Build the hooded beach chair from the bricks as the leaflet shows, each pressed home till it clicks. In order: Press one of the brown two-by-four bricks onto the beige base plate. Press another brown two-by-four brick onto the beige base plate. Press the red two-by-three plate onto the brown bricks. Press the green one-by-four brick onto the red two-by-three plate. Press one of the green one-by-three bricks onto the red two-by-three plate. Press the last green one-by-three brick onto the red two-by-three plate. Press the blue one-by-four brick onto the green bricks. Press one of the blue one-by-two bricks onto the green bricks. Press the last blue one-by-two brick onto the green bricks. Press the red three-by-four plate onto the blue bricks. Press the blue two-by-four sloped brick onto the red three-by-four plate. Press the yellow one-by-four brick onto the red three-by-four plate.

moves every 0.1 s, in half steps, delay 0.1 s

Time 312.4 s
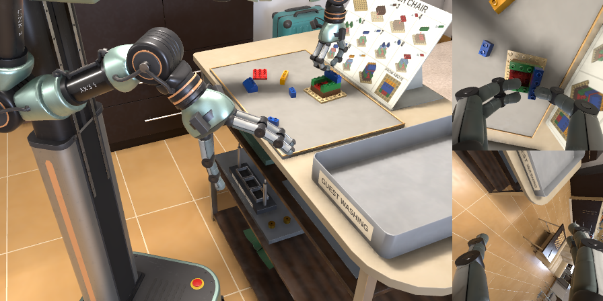C536 R505618400561577483577437488126t500425646i512574647m488574647e397600428 L571655564500600501577500563019t500519630i512483631m488483631e492587566

L453498492500432500500
L450496492498426501500
L448496493498420501500
L450498492500416500500
L451500491500410500500
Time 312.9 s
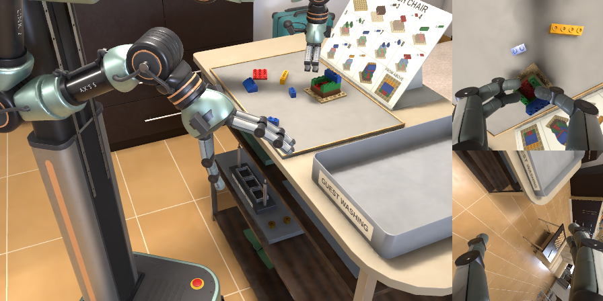C536 R505618400561577483577437488126t500425646i512574647m488574647e397600428 L558655563500600500519500598019t500519630i512482631m488483631e480590573

L455500493500408500500
L459502495500406500500
L464506494500406500500
L472514495500410500500
L479520495500412500500
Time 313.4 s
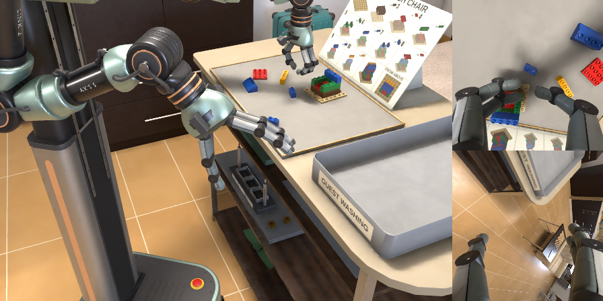C536 R505618400561577483577437488126t500425646i512574647m488574647e397600428 L547656561500600501438500578019t500519630i512482631m488483631e470591578

L488522497500414500500
L494520499500420500500
L497518500500428500500
L497516500500434500500
L497512500499444498500
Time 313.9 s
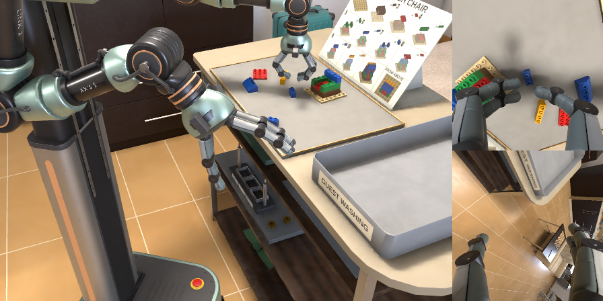C536 R505618400561577483577437488126t500425646i512574647m488574647e397600428 L545663561499600500401499515019t500519630i512482631m488483631e468593576

L497510500499454498500
L497506500500472500500
L499502498502488499500
L499500498502496499500
hold
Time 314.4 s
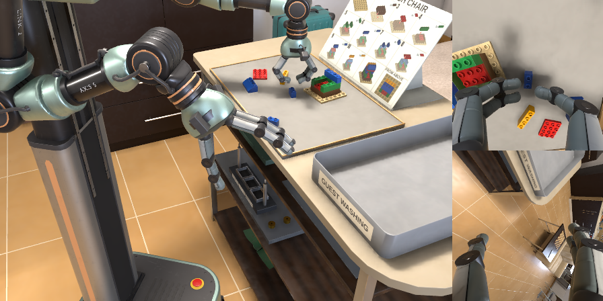C536 R505618400561577483577437488126t500425646i512574647m488574647e397600428 L545665560500600500401500485019t500519630i512482631m488483631e468593575

hold
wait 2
L497510502500502500500
L497522502500504500500
L497526500
L499524498
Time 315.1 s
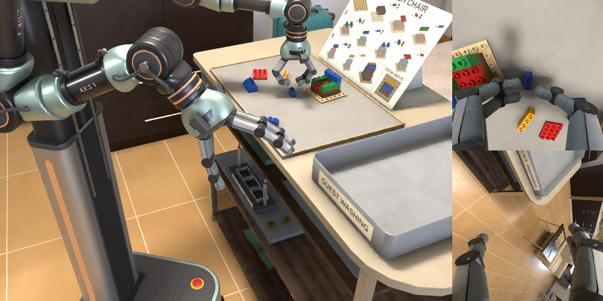C536 R505618400561577483577437488126t500425646i512574647m488574647e397600428 L545668561500600500401500487019t500519630i512482631m488483631e468594574

L497520500
L498514501
hold
hold
hold
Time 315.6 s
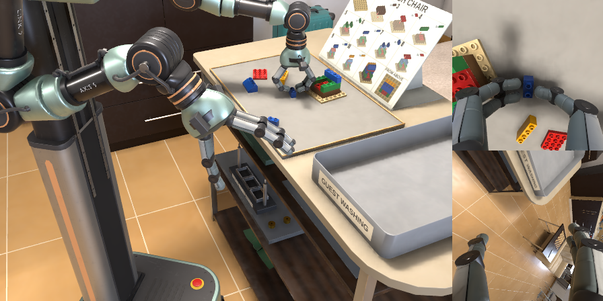C536 R505618400561577483577437488126t500425646i512574647m488574647e397600428 L545673561500600500401500487019t500519630i512482631m488483631e468595572

Lt500494500i500505500m500505500
hold
Li500505500m500505500
Lt500496500i500505500m500505500
Lt500502500i500503500m500501500
Lt500499498i500502498m500502498
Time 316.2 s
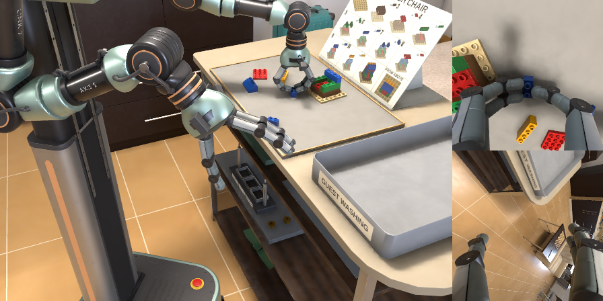C536 R505618400561577483577437488126t500425646i512574647m488574647e397600428 L545673561500600500401500487010t500514630i512487631m488487631e468595572

Lt500496496i500503497m500503497
Lt500494496i500504497m500504497
L497492500i500504498
L497482500t500493496i500505498m500505498
L497468500500504500500
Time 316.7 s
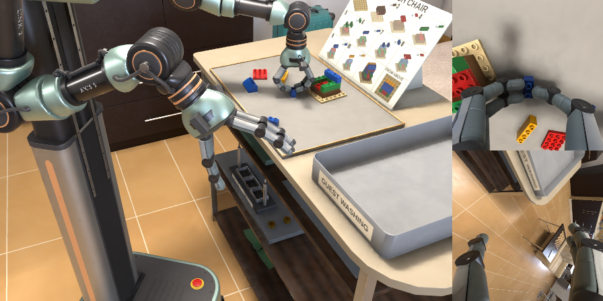C536 R505618400561577483577437488126t500425646i512574647m488574647e397600428 L545672561500600500401500487010t500515629i512488630m488488630e468595572

L497450500500510500500
L507434500500526500500m500506498
L522424496498548501500
L549432492500566500500
L575458488500580500500
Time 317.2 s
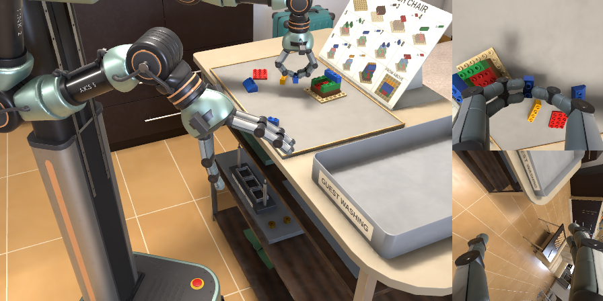C536 R505618400561577483577437488126t500425646i512574647m488574647e397600428 L547658561500600500400500507010t500514629i512488631m488488631e470592577

L584482487500584500500
L579490487500588500500
L565494491500582500500
L547498493500568500500
L531504495500550497500
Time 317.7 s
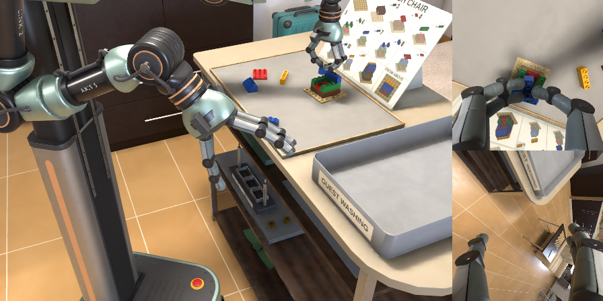C536 R505619400561577483577437488126t500425646i512574647m488574647e397600428 L568652558499600499434500575010t500514629i512488631m488488631e489590566

L516508498500528497500
L504508499
hold
hold
hold
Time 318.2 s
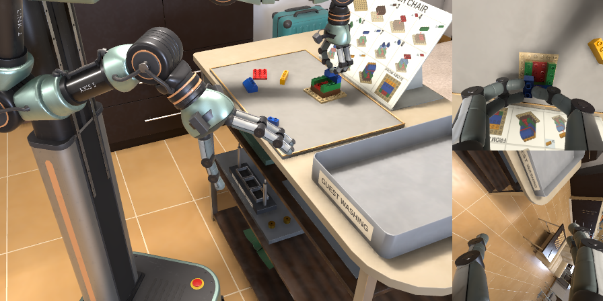C536 R505618400561577483577437488126t500425646i512574647m488574647e397600428 L573654557500600500454500589010t500514629i512488631m488488631e494588562

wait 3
L496502498500502500500
L495508496
L495512496500502500500
L496512498
L498514501
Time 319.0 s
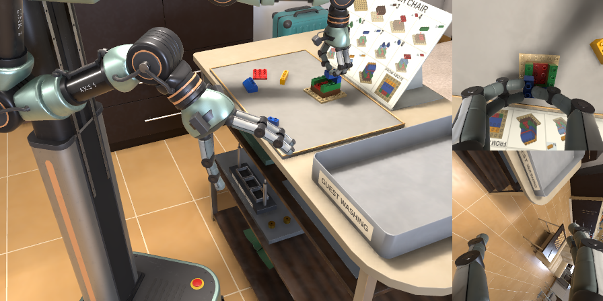C536 R505618400561577483577437488126t500425646i512574647m488574647e397600428 L572656557500600500455500589010t500514629i512488631m488488631e493589561

L501516502
L500514500
L499508498
L497504500
L497502500
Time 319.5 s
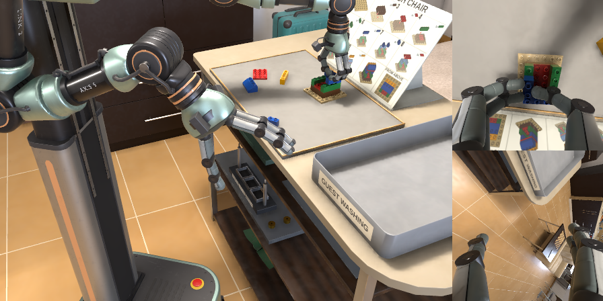C536 R505618400561577483577437488126t500425646i512574647m488574647e397600428 L573660557500600500455500589010t500514629i512488631m488488631e494589560

L497504500
L497508500
L497512500
L497514500
L499514498
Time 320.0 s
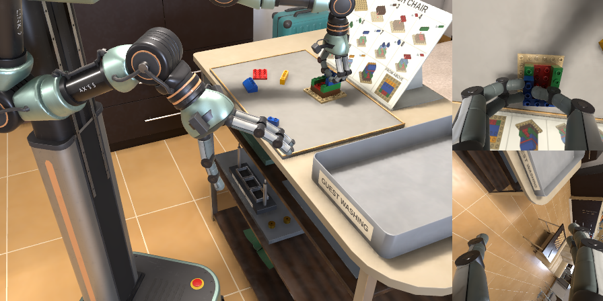C536 R505618400561577483577437488126t500425646i512574647m488574647e397600428 L573662557500600500455500589010t500515629i512488631m488488631e495589559

L497518500
hold
L497516500
L497508500
L497502500
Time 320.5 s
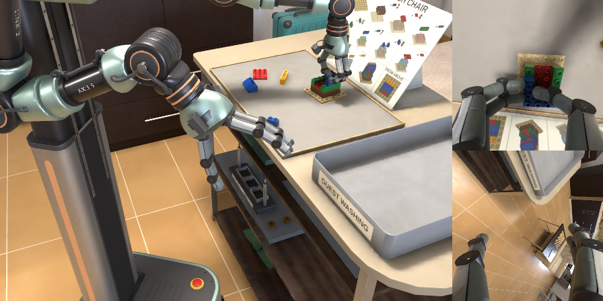C536 R504618399561577483577437488126t500425646i512574647m488574647e397600428 L573662557501600500455500589010t500515629i512488630m488488630e495588559

L496500501
hold
hold
L497498500t500495497i500504498m500504498
L497494500t500498499i500502499m500502499
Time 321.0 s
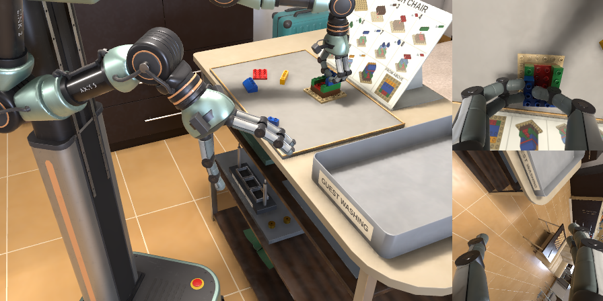C536 R505618400561577483577437488126t500425646i512574647m488574647e397600428 L573662557500600500455500589010t500515629i512488630m488488630e494589559

L497488500t500501500i500499500m500499500
L497482500t500503500i500498500m500498500
L492474496500496500500t500504500i500496500m500496500
L486468491500490500500i500495500m500495500
L472474478500476500500
